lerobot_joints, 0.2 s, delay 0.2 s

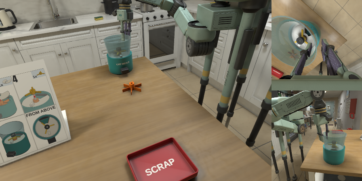R joints 87 108 -63 105 -60 101 62, 610 -178 181, 9 13 -99, -54 -82 -16, 30. Torso joints 596. Base. Camera 536 840 481, 3 -83 -56, -100 1 -7
{"j1.pos": 86.7, "j2.pos": 107.7, "j3.pos": -63.2, "j4.pos": 105.4, "j5.pos": -59.9, "j6.pos": 101.4, "j7.pos": 62.0, "grip.pos": 25, "t1.pos": 595.5, "forward.pos": 0.0, "left.pos": 0.0, "turn_left.pos": 0.0}

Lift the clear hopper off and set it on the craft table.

{"j1.pos": 86.7, "j2.pos": 107.7, "j3.pos": -63.2, "j4.pos": 105.4, "j5.pos": -59.9, "j6.pos": 101.4, "j7.pos": 62.0, "grip.pos": 0, "t1.pos": 595.5, "forward.pos": 0.0, "left.pos": 0.0, "turn_left.pos": 0.0}
